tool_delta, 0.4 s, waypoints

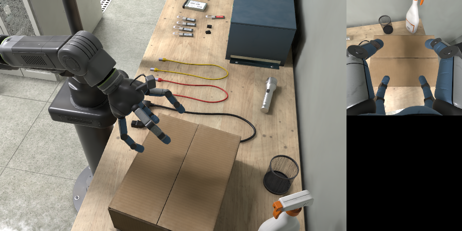R -33 604 487, 66 71 -25, -72 49 -49, 120, tips 0 -68 147, 68 0 147, 0 68 146, -68 0 146. Camera 1785, 0 75 66, 100 0 0

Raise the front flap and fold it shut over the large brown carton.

done
